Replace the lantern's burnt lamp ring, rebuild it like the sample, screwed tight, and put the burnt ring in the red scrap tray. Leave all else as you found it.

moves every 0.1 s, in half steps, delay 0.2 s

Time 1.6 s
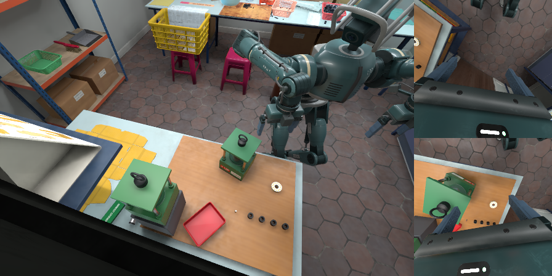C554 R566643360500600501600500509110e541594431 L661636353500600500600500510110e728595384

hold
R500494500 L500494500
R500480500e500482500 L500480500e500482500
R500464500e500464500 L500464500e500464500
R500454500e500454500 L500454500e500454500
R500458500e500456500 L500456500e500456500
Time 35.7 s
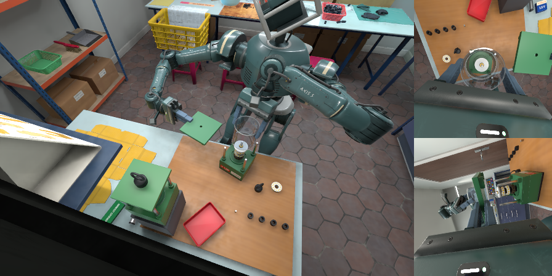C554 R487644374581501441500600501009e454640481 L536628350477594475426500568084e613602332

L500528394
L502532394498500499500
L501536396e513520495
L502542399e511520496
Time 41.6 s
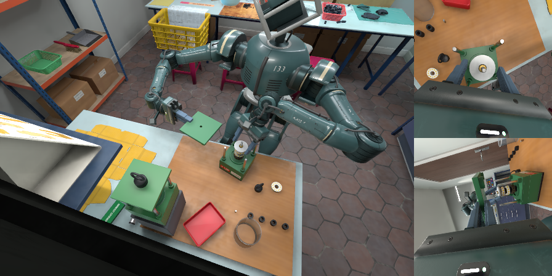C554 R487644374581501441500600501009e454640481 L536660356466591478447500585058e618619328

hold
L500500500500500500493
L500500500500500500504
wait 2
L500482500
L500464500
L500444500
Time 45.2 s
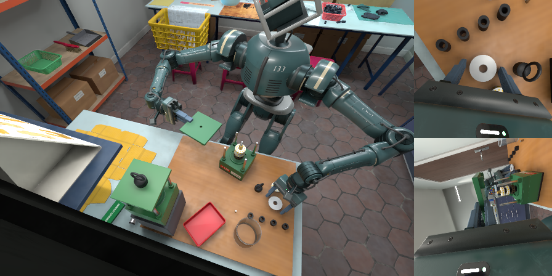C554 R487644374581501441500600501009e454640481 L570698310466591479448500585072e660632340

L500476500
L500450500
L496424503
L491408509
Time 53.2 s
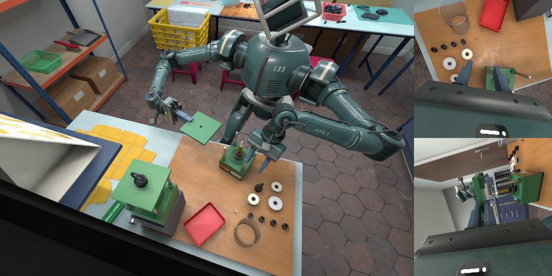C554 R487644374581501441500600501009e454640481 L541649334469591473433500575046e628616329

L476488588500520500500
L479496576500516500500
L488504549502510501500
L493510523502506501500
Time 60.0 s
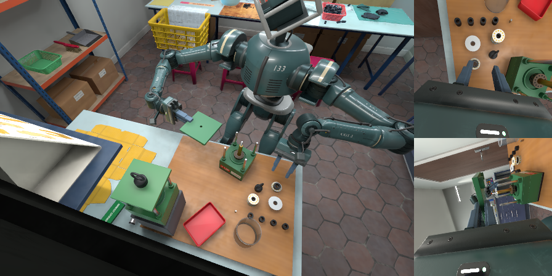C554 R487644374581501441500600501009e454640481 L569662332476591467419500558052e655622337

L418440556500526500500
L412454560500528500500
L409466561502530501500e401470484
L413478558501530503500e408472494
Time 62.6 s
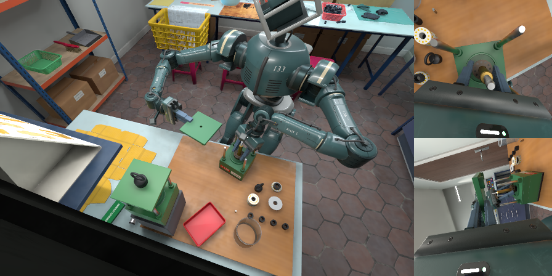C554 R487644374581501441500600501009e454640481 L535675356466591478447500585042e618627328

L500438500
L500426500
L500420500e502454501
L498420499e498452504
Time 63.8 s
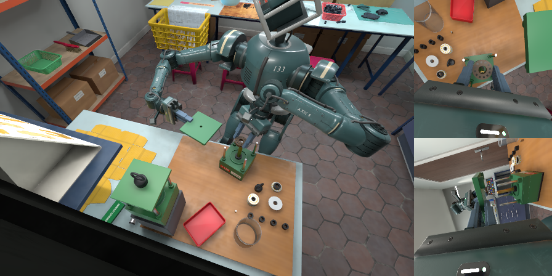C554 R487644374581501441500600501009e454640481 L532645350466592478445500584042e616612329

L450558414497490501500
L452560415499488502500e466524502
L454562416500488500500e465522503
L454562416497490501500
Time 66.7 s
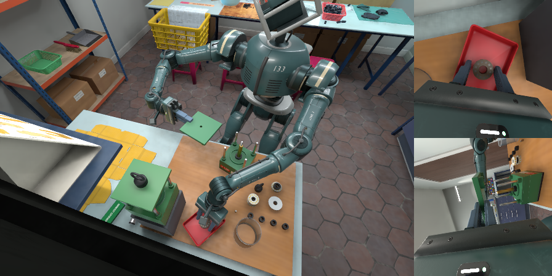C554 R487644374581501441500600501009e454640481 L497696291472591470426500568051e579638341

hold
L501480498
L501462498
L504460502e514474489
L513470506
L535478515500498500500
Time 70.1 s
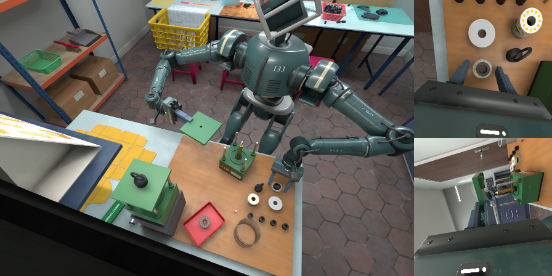C554 R487644374581501441500600501009e454640481 L576697327480591465414500551055e661632340

L500504500
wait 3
L500502500500500500490
hold
hold
L500482500
L499458502
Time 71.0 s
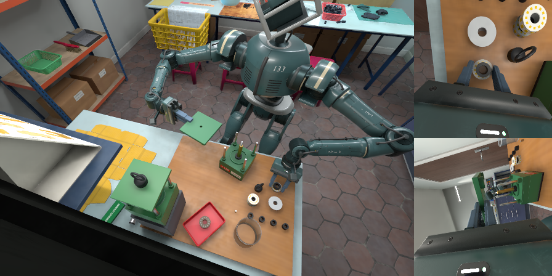C554 R487644374581501441500600501009e454640481 L576697327479591465414500551042e660632340

L494426504500502500500
L485402508500504500500
Re500500500 L473394516500508500500e484466488
L462396524500512500500
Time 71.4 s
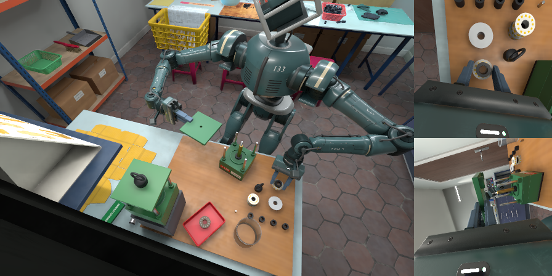C554 R487644374581501441500600501009e454640481 L575686327479591465414500552042e661628340

L451402532500516500500
L442410539500520500500
L432420545502522501500
L425428551502524501500
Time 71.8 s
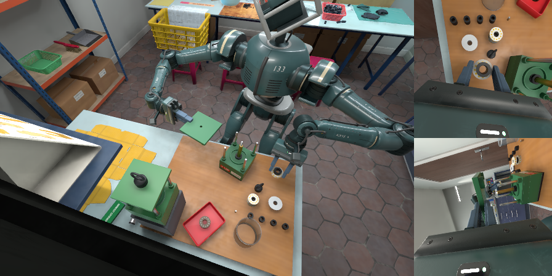C554 R487644374581501441500600501009e454640481 L567664333476591467420500560042e651621335

L421438555500526500500
L417446558500528500500e407464482
L414458559499528502500e407462491
L418472556501526503500
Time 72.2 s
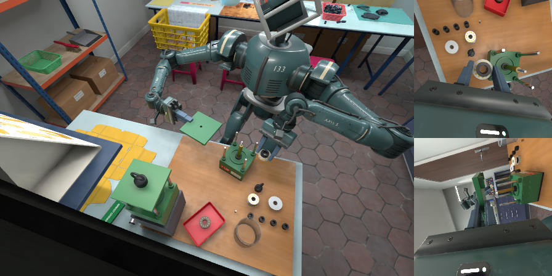C554 R487644374581501441500600501009e454640481 L551650345470591473433500574042e632614330

L440490542502520501500
L466504524500512500500
L486512511
L496516505
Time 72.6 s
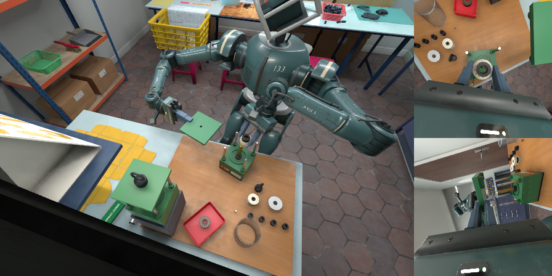C554 R487644374581501441500600501009e454639481 L536645355466592478446500584042e617610329

L500512500
hold
hold
hold
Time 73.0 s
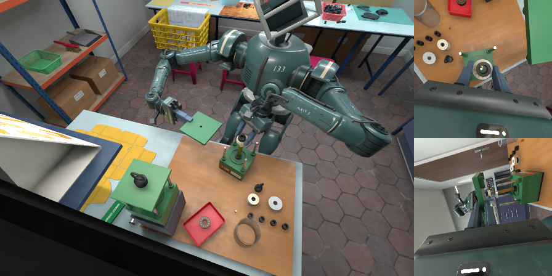C554 R487644374581501441500600501009e454639481 L535647356466591478447500585042e617611329

L502514501
L503528499
L503534499
L501530498500502500500
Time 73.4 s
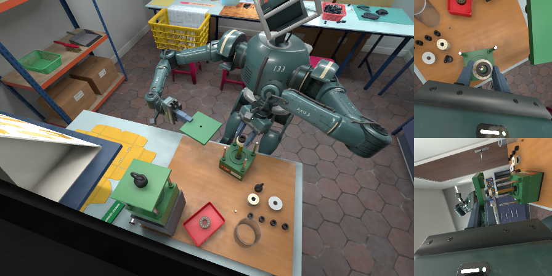C554 R487644374581501441500600501009e454640481 L535650356466591478447500585042e617613329

L498520499
L496506498
L495500497
L495500497
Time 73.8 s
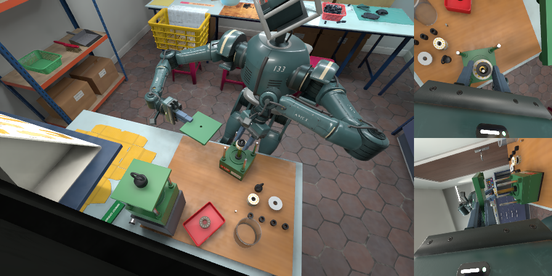C554 R487644374581501441500600501009e454639481 L535655355466591479447500585042e617615329

L496500498
hold
L502498501
L504498502
L505500503
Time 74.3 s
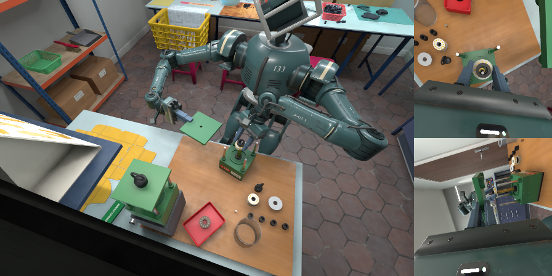C554 R487644374581501441500600501009e454639481 L534655355466591479447500585042e617615329

L505502503
L504504502
L502508501
L500510500
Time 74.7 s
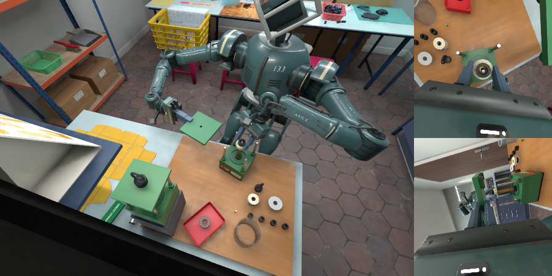C554 R487644374581501441500600501009e454639481 L535655356465591479447500585042e618616329

L500510500
hold
L500506500
hold
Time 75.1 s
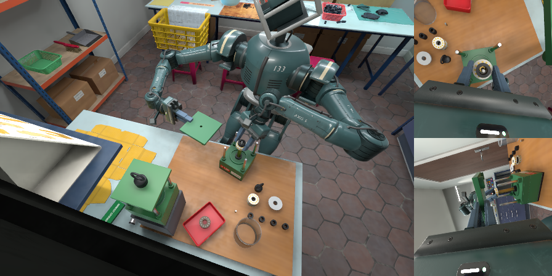C554 R487644374581501441500600501009e454639481 L535657356466591479447500585042e618616329

hold
L500522500
L502548501
L502566501
L500572500
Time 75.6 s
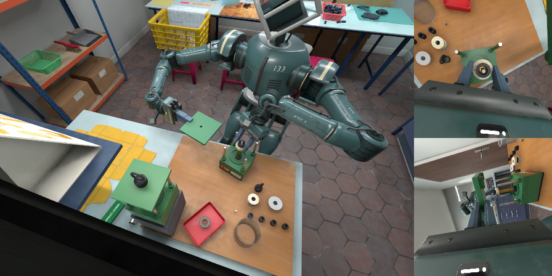C554 R487644374581501441500600501009e454640481 L535660356466591479447500585042e618619328

L500560500
L500542500
L502524501
L500512500500500500516
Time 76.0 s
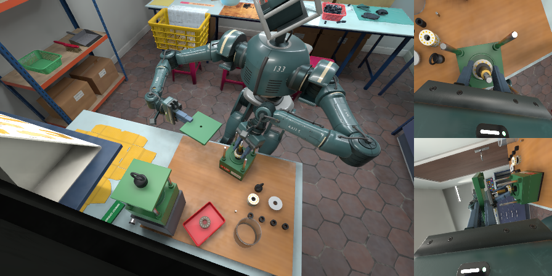C554 R487644374581501441500600501009e454639481 L535673356466591479447500585042e618626328

L500502500
hold
hold
L500498500
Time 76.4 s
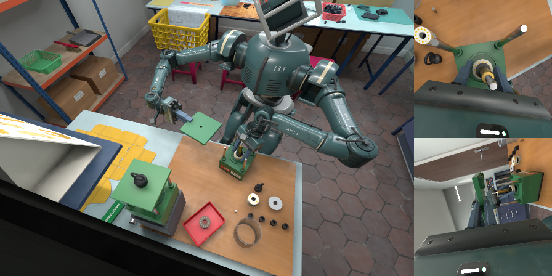C554 R487644374581501441500600501009e454639481 L535676356466591479447500585057e618626328

hold
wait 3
L500476500
Re500500500 L500448500e500466500
L500418500
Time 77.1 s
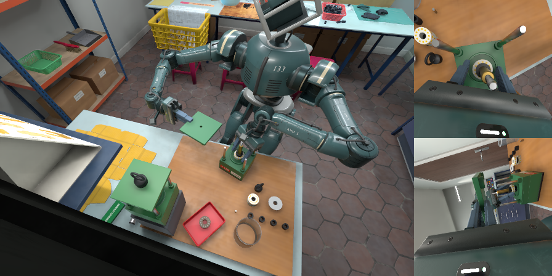C554 R487644374581501441500600501009e454640481 L535675356466592479447500585058e618625328

L500402500
L499404497
L502418492500498500500
L507438472500492500500
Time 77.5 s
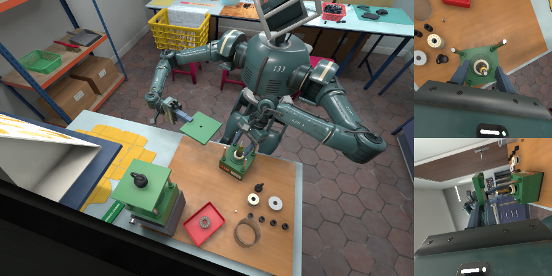C554 R487644374581501441500600501009e454639481 L535657356465591479447500585058e618615329

L514458447500488500503
L523484420500482500500
L527506402500478500500
L529530397500476500500
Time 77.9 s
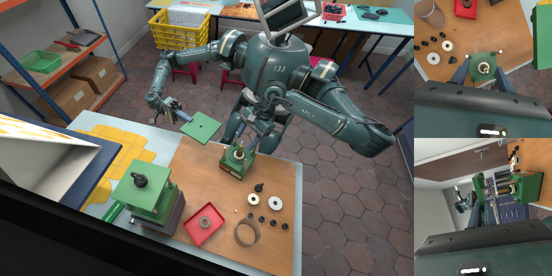C554 R487644374581501441500600501009e454639481 L537645348467591477442500582061e623612329

L527548402498478499500e546522502
L524564412498480499500
L521576424498482499500
L518590438500486500500
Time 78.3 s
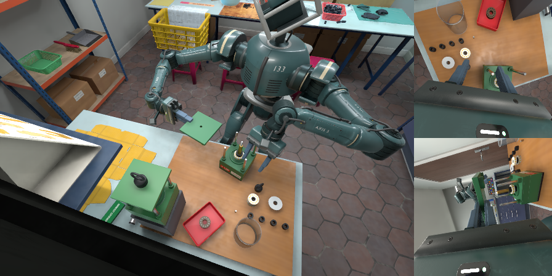C554 R487644374581501441500600501009e454639481 L543652326471591472429500571061e632617329

L514596451500490500500
L511600468500492500500
L507598481
L504574491497498501500
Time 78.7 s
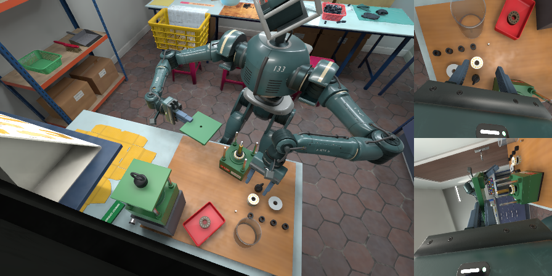C554 R487644374581501441500600501009e454639481 L546669315474592469423500564061e635624330

L501548498
L500522500
L500508500
hold
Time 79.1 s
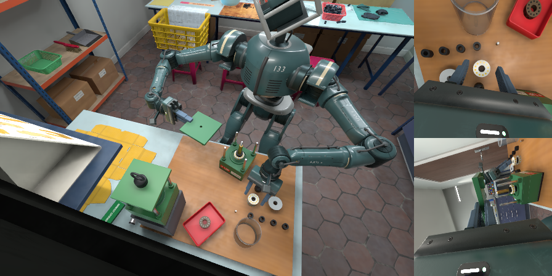C554 R487644374581501441500600501009e454639481 L547686312475591468422500562061e636631330

hold
L499514502
L499528502
L502540501
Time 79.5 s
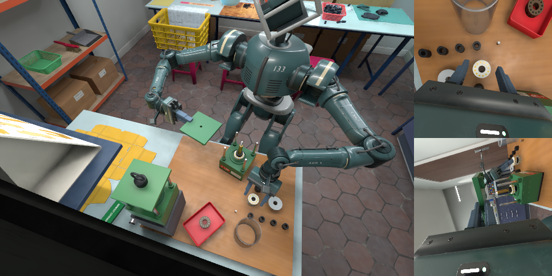C554 R487644374581501441500600501009e454639481 L547686312474591468422500562061e636631330

L502544501e496508500
L500536500e496508500
L500524500500500500472e496506500
L500514500e502506501
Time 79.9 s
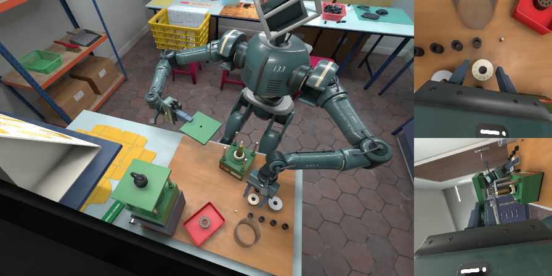C554 R487644374581501441500600501009e454639481 L547695312475591468422500562061e635634330

L500506500
L500502500
hold
hold
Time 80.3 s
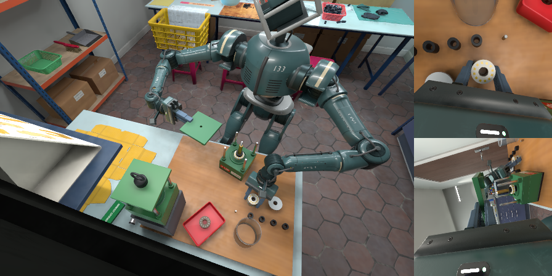C554 R487644374581501441500600501009e454639481 L547698312475591468422500562043e635635330

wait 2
L500480500
L500456500
L498424504
L497402507500502500500
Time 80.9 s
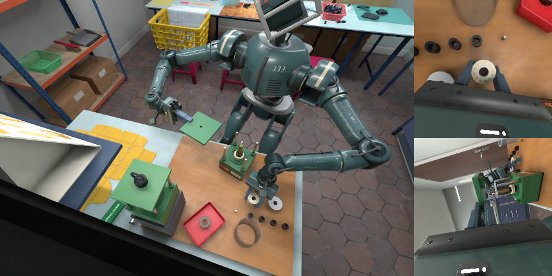C554 R487644374581501441500600501009e454639481 L547693312475591468422500562043e635633330

L495390515500504500500
L491388524500506500500
Re500502500 L487394536500508500500e488454497
L484400548500510500500
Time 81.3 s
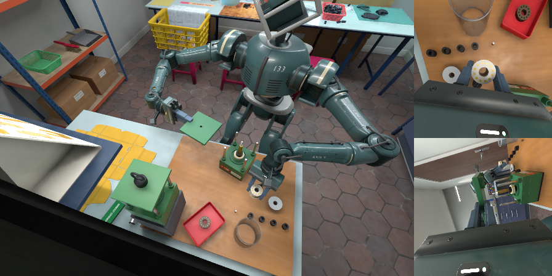C554 R487644374581501441500600501009e454639481 L546671315474591469423500564043e635625330

L481408564502514501500
L477418576502518501500
L473434589501520498500
L470452596501522498500
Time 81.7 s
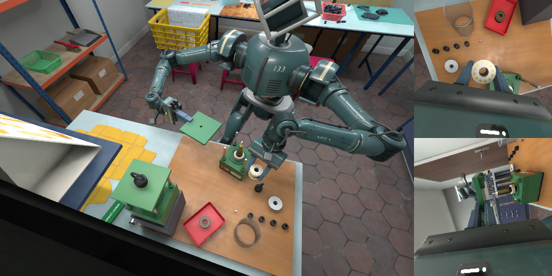C554 R487644374581501441500600501009e454640481 L542651328470591472430500572043e631617329

L470470601500524500500
L472486595501522503500e457478502
L480500570502516501500
L487508540500510500500
